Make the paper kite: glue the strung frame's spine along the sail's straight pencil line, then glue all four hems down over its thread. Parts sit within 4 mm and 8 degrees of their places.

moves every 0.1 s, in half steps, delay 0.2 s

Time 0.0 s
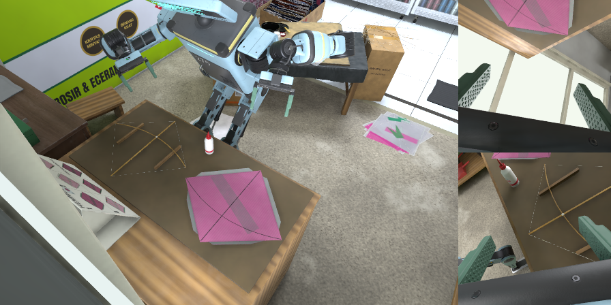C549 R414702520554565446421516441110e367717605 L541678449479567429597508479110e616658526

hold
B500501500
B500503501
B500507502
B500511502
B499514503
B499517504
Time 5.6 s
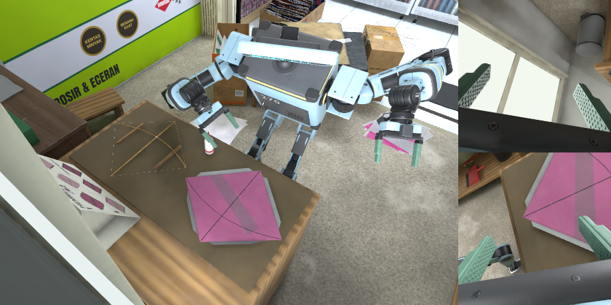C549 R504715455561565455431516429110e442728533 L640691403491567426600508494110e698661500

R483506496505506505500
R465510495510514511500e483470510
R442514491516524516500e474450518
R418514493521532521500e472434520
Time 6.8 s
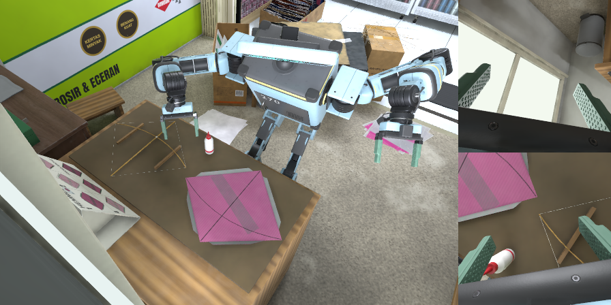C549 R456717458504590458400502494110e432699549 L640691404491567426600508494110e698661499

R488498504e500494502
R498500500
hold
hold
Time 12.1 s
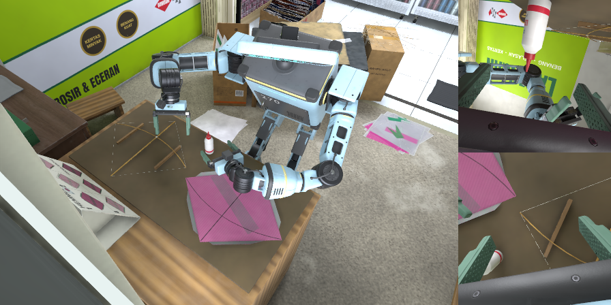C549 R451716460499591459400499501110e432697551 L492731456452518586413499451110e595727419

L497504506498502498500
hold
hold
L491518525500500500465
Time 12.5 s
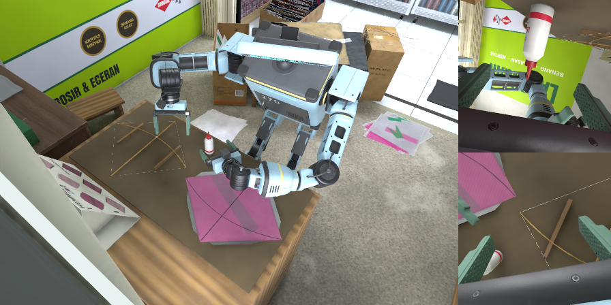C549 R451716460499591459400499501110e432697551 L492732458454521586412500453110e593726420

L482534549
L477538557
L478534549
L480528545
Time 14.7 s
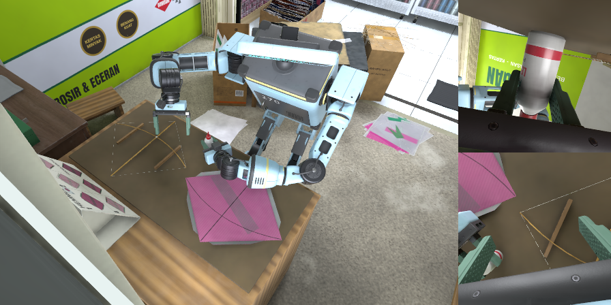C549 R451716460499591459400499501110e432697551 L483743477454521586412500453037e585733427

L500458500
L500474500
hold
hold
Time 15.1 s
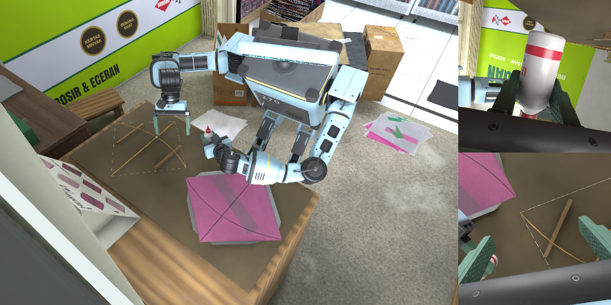C549 R451716460499591459400499501110e432697551 L483734478454521586412500453037e584729425

hold
R500500500500500500460 L515492490481510525500
R500500500500500500460 L530486480460520548500
R502500500500500500460 L535484475453524555500
R500500500500500500460 L533484475453524555500e521478479
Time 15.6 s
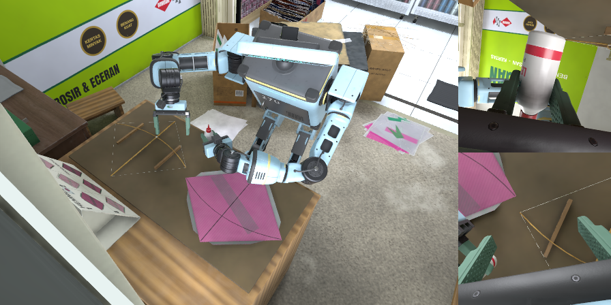C549 R451716460499591459400499501086e432697551 L486732475456526586411477461037e586728424

R500500500500500500460 L531484476455524554500e523478479
R500500500500500500473 L531484476455524554500
L533488475452524553500
L533490473451522553500
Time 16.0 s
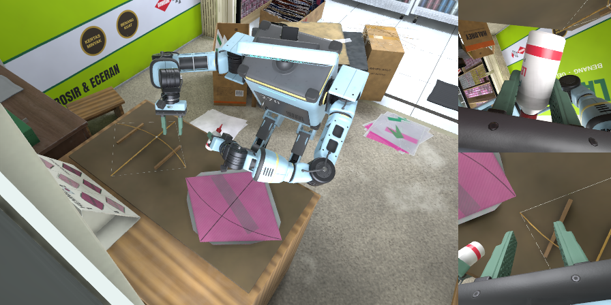C549 R451716460499591459400499501030e432697551 L493729470458538582426433493037e591724419

L533496473450520549500
R505504495 L532500470448518547500
R530524470502502500500 L534506467445516546500
R557548444 L536514465443512544500
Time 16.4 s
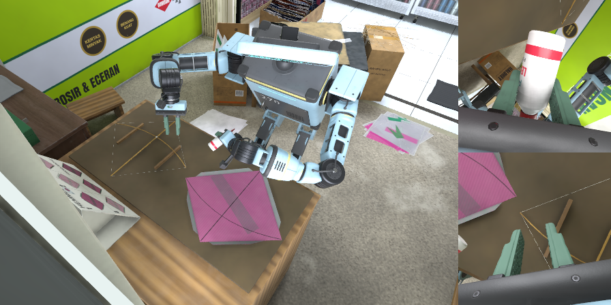C549 R451716460499591459400499501030e432697550 L499728465454550573453416528037e599722416

R571558430504500499500 L535520463441508542500e568488483
R571556430 L535524463441504540500
R571556430502500500500 L537528461438502538500
R572560432504500499500 L539532459437498539500
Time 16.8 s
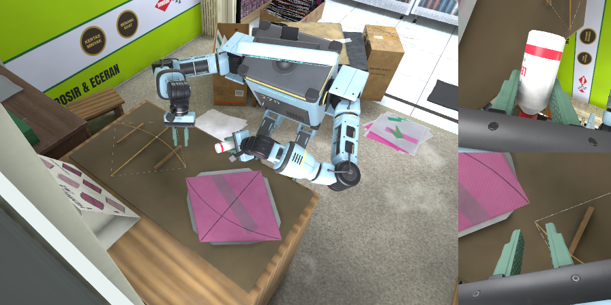C549 R464726448499592461400500502030e435702534 L507731457440561552484427567037e614720412

R566558437e535520427 L539532457435496539500
R555558446502500500500e532516439 L539532457436496537500
R534556465e522526467 L539530459436496537500
R514554486e511528490 L537528461440496534500
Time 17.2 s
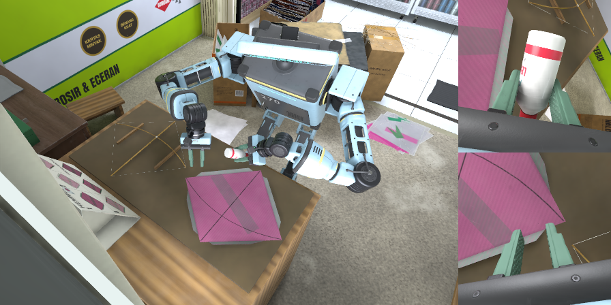C549 R479739433500593463400500502030e443707517 L516738448422558521499465594037e632723413

R503536496 L523516477460498521500
L507504493485498508500
L500500498
hold
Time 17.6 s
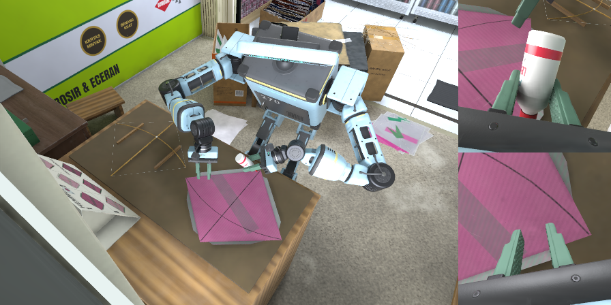C549 R482749430500593463400500502030e444711516 L522743442411546501501500600037e643728418

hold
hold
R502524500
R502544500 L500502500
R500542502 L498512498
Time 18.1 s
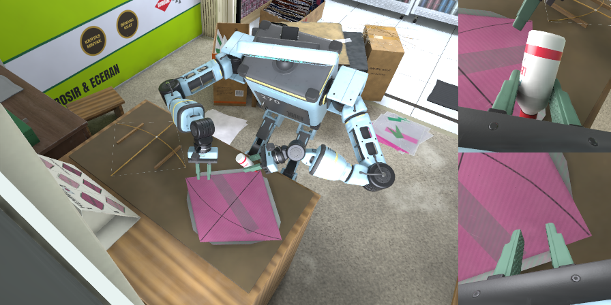C549 R482752430500593464400500502030e444712516 L522743441411545500500500600037e643729418

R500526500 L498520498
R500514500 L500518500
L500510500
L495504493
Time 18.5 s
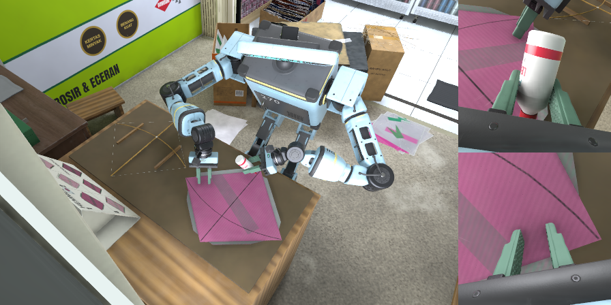C549 R482756430500593463400500502030e445715517 L522746441411545500500501600037e644730419

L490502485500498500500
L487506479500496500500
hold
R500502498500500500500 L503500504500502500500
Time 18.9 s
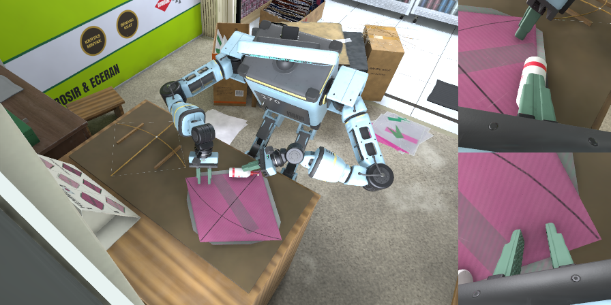C549 R482756430499593463400500502030e445715517 L520746439411545499499501600000e643730419

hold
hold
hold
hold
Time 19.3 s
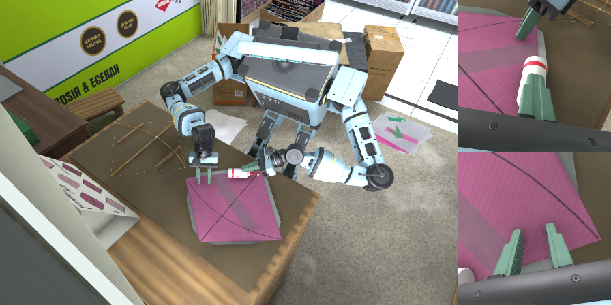C549 R482756430499593463400500502030e445715517 L521746439410545499500501600000e643730419

L498490500501498474540
L498480500501500449540
R498502500 L500482500500502441540
L502490500500500439537
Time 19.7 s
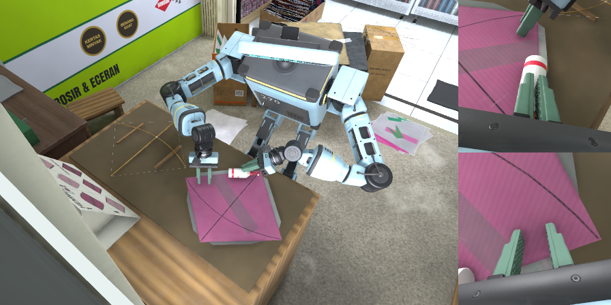C549 R482756429499593463400500502030e445715517 L520744439420560499499500600019e636723414

L502492500500500439500
L504494501500502439500
L506496501500502441500
L506498501499500446500
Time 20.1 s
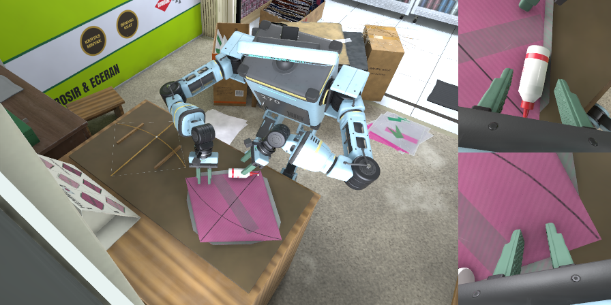C549 R482756429500593463400500502030e445715517 L521742440454589500500500600056e615708409

L502498502499500464500
L500498500
hold
hold
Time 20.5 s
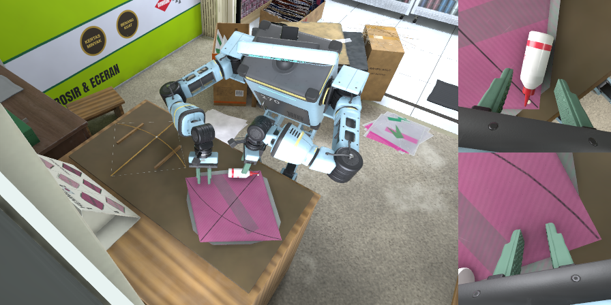C549 R482756429500593463400500502030e444715517 L522742440480598500501500600056e603701410

hold
hold
L502516500
L504528499
L502532500
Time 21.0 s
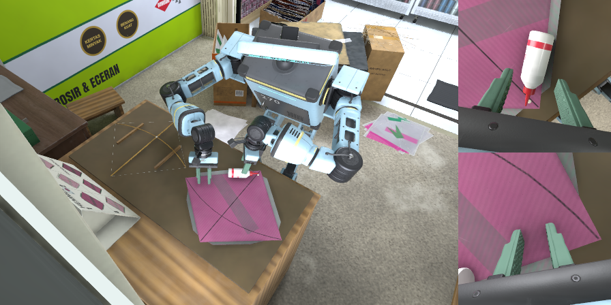C549 R482756429500593463400500502030e444715517 L522743440479598500500500600056e603702410

L496530501
L494530501
L492530501
L492532499
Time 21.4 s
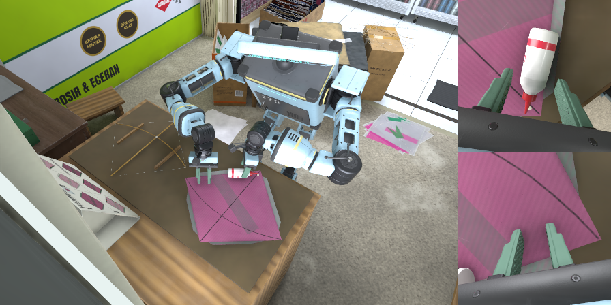C549 R482756429500593463400500502030e444715517 L522750440479598500500500600056e603706411

L494528499
L498516500
L500506500
hold
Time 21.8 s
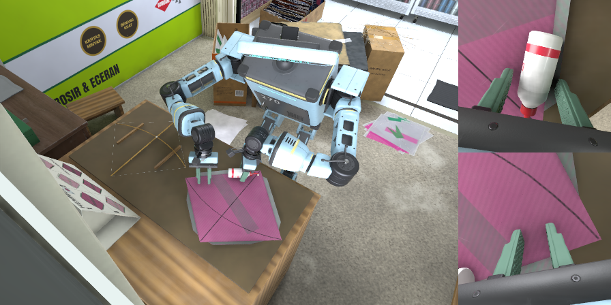C549 R482756430500593463400500502030e444715517 L520755440479598500501500600056e603709411

hold
L500500500500500500460
L500500500500500500460
L500500500500500500460
L500500500500500500463
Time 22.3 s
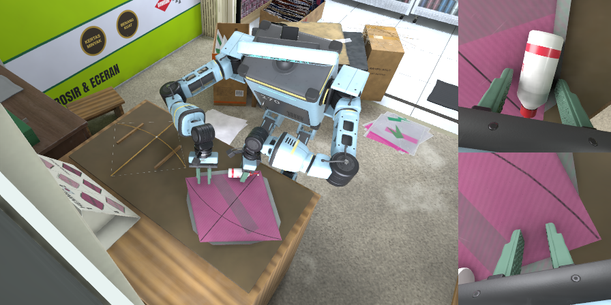C549 R482756430499593463400500502030e444715517 L521756440479598500500500600044e603709411

hold
hold
L500480500
L500462500
L498454500
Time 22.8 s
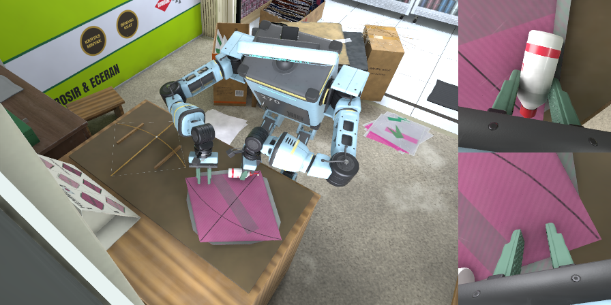C549 R482756430500593463400500502030e444715517 L521754440479598500500500600036e603708411

L498456500
L500472500
hold
hold
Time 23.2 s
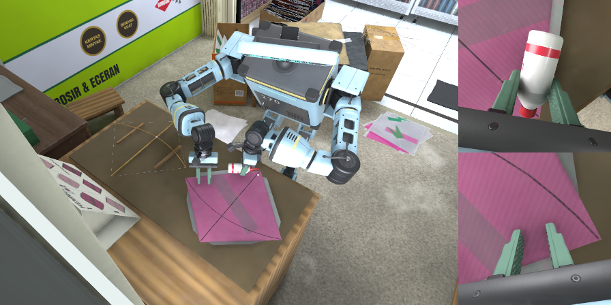C549 R482756430500593463400500502030e444715517 L521745440479598500501500600036e602704411

hold
L500490500499500526500
L502482502501500550500
L506482503502498558500
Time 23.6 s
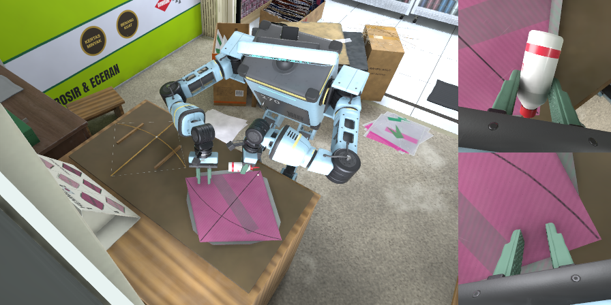C549 R482756430500593463400500502030e444715517 L520744440467594499500501600036e605705410

L506488503502500558500
L506494503500500561500
L506496503500500561500
L509498505502500558500
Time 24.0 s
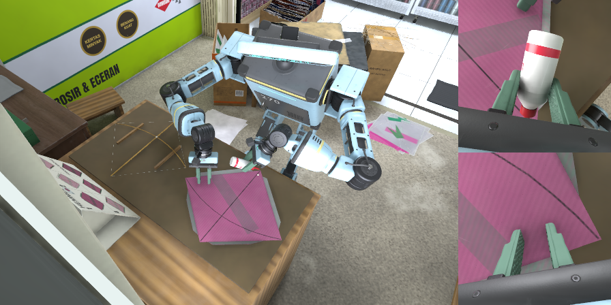C549 R482756430499593463400500502030e444715517 L522742441429571500500500600036e628715411

L511502505501500554500
L506502503500500534500
L502500502500500512500
hold
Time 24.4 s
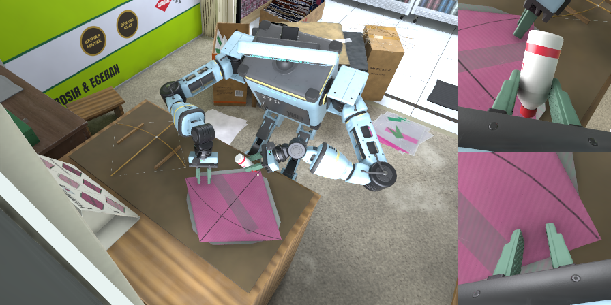C549 R482756430499593463400500502030e444715517 L524742441411546500500500600036e645727418

hold
R500506500
R500510500502500500500 L498502500
L498512500
L498520498
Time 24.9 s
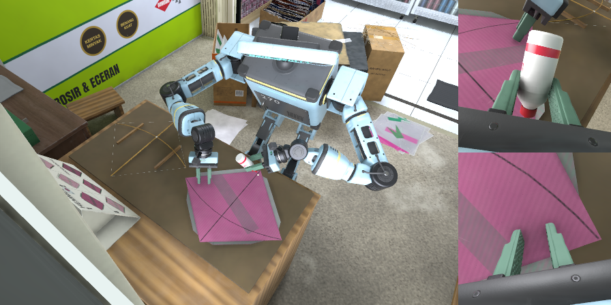C549 R482756430500593463400500502030e445715517 L524742442411545500500500600036e645728418

L498518498
L498512498
L495506495
L492502485500498500500
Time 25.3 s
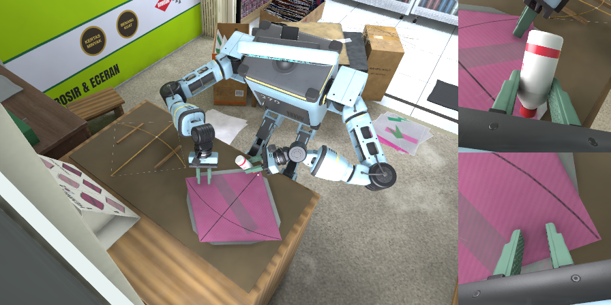C549 R482756430500593463400500502030e445715517 L523746441411545500500500600036e645730419

L484500472500494500500
L477500463500490500500
L472500457500490500500
L470500458498490500500
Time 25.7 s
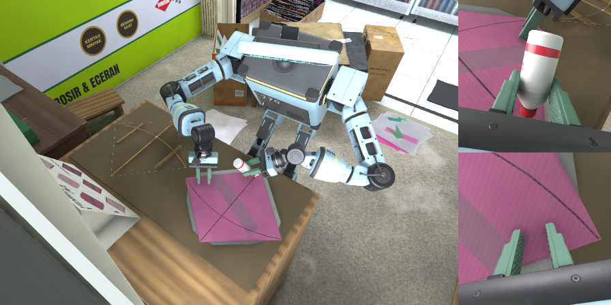C549 R482756430500593463400500502030e445715517 L520746436411545496496500600036e643730418

L472500457498490500500
L472498457500490500500e477496493
L474498457500492500500e477492493
L474500459500492502500e477498495
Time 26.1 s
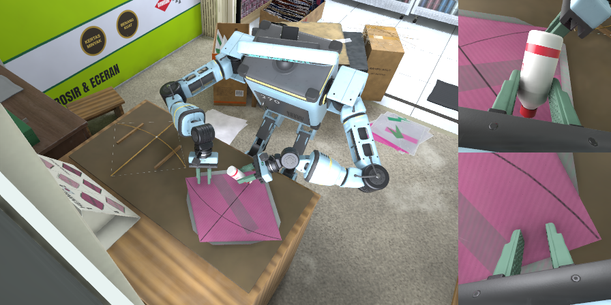C549 R482756430500593463400500502030e445715517 L514746427412545489488501599036e637730417

L474502457500490502500
L472500457500490500500
L472498457500490500500
L474500459500490500500
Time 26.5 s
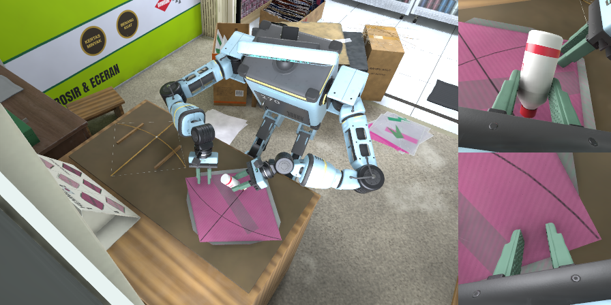C549 R482756430500593463400500502030e445715517 L508746417412545483482500598036e632730416

L474502459500490500500
L474500459500492500500
L474500457500492500500
L474500457500490500500
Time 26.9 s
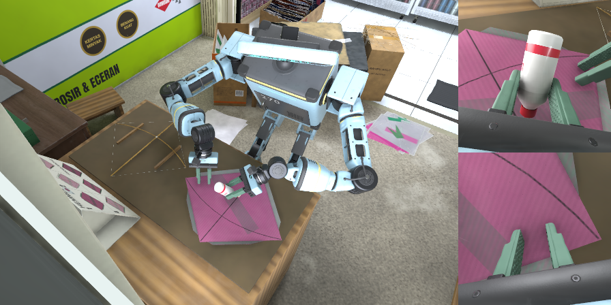C549 R482756430500593463400500502030e445715517 L502746407414545477474500597036e626730415

L474500457500490500500
L474500459500490500500
L474500459500490500500
L474498457500490500500
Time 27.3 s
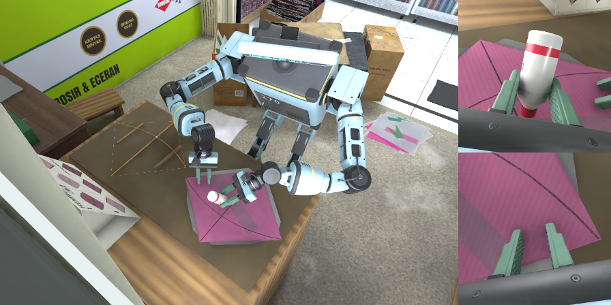C549 R482756430500593463400500502030e445715517 L496746398416545471467500594036e620729415

L474498457500490500500
L474500459500490500500
L474500459498492500500
L474500459498492500500
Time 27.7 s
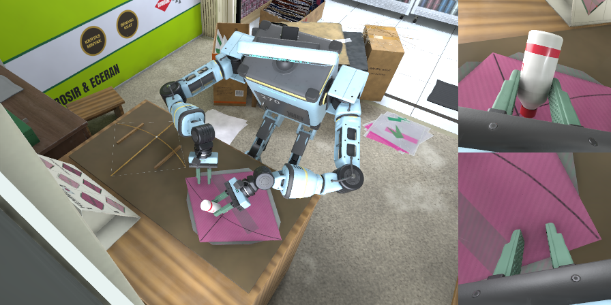C549 R482756430500593463400500502030e445715517 L491745390418545465461500592036e612728415

L474502457500490500500
L474500459500490502500
L474498459500490502500
L476500457500490500500
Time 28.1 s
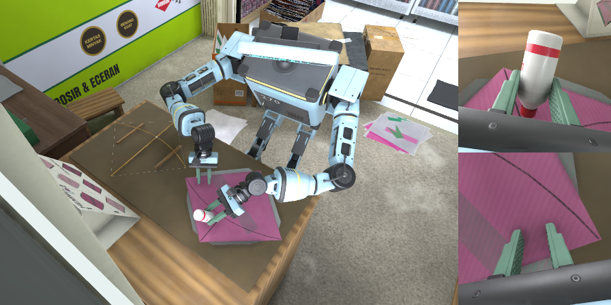C549 R482756430500593463400500502030e445715517 L485745379420545459454500589036e605727416

L474500459500490500500
L475502461500490500500
L474500459500490500500
L477500461500492500500
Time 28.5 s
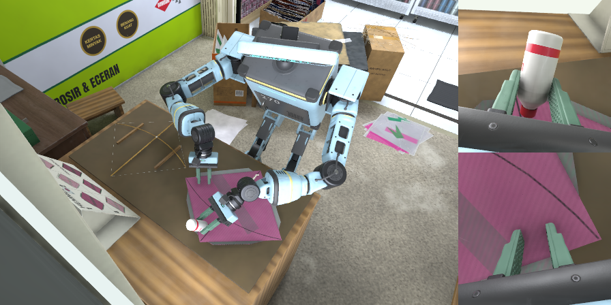C549 R482756430500593463400500502030e445715517 L480745371423545454448500586036e596724418

L482500468500494500500
L487498479500496500500
L495490491
L497482496
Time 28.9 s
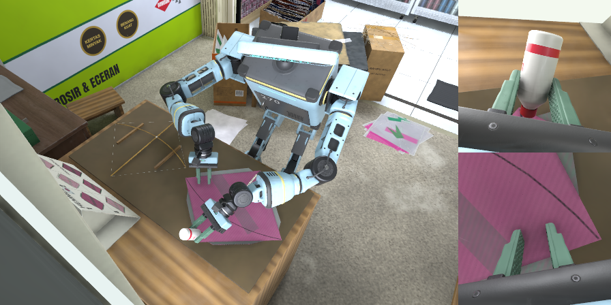C549 R482756430500593463400500502030e445715517 L475745365426545451444499583036e588721420

L500486498
L500496500
hold
hold
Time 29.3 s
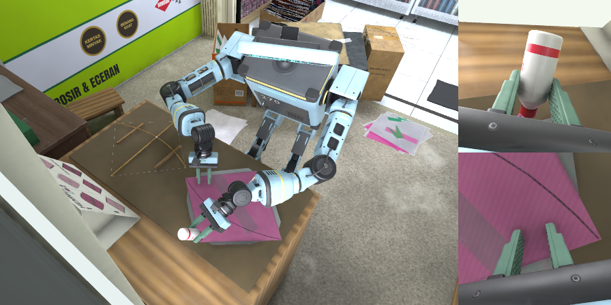C549 R482756429500593463400500502030e445715517 L476743364426545450444500583036e588720419

R500472500 L512470513
R496438501 L528444527
R485424510502504500500 L553448533500504498500
R465440529506510497500 L575472536501508496500
R438462547512516496500 L592490536501510496500
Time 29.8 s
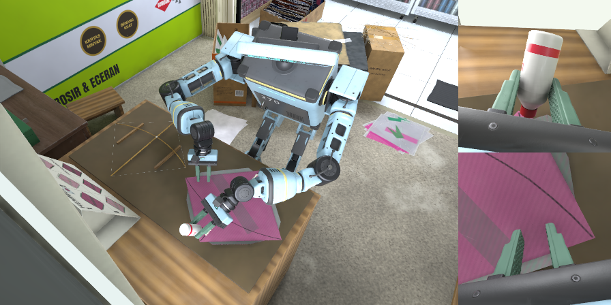C549 R481748430500593464400500502030e444710516 L480735368426545451445500583036e596719415

R416482564516520496500 L598500538501512496500
R406492571515524494500 L600504537503512496500
R403494575517526494500 L602504537503512496500
R403494575517526494500e477484568 L604506537503512496500
